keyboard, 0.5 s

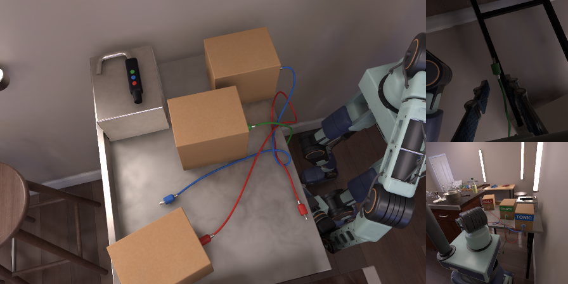R 223 1304 450, -45 30 84, -89 -11 -44, 36. Base. Camera 1853, -4 90 43, 100 4 0

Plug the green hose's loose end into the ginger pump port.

> a3 f8 w3 e1 j1
